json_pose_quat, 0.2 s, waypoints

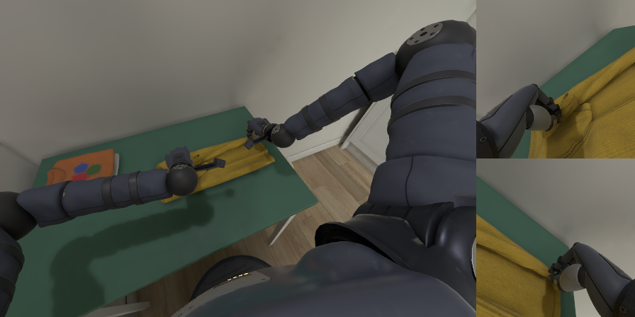R 560 -278 29, 34 1 -94, 94 2 34, 0, tips 15 39 124, 21 51 126, 2 47 125, -13 47 122, -28 48 109. L 514 -1 38, 31 1 -95, -95 -1 -31, 0, tips 14 -41 125, 21 -52 126, 4 -51 125, -12 -47 122, -28 -49 109. Base. Head -23 52. Camera 119 -30 530, 56 -24 -79, -40 -92 0
{"right": {"position": [0.560, -0.278, 0.029], "rotation": [0.120, 0.691, 0.702, 0.123], "gripper": 0.000, "thumb": [0.015, 0.039, 0.124], "index": [0.021, 0.051, 0.126], "middle": [0.002, 0.047, 0.125], "ring": [-0.013, 0.047, 0.122], "little": [-0.028, 0.048, 0.109]}, "left": {"position": [0.514, -0.001, 0.038], "rotation": [0.113, -0.701, 0.695, -0.111], "gripper": 0.000, "thumb": [0.014, -0.041, 0.125], "index": [0.021, -0.052, 0.126], "middle": [0.004, -0.051, 0.125], "ring": [-0.012, -0.047, 0.122], "little": [-0.028, -0.049, 0.109]}, "base": [0.000, 0.000, 0.000], "head": [-0.407, 0.911]}

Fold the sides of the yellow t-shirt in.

{"right": {"position": [0.557, -0.277, 0.030], "rotation": [0.107, 0.693, 0.705, 0.109], "thumb": [0.019, 0.070, 0.109], "index": [0.019, 0.031, 0.117], "middle": [0.005, 0.040, 0.121]}, "left": {"position": [0.511, -0.002, 0.037], "rotation": [0.097, -0.704, 0.696, -0.100], "thumb": [0.019, -0.075, 0.108], "index": [0.019, -0.031, 0.117], "middle": [0.005, -0.042, 0.121]}}
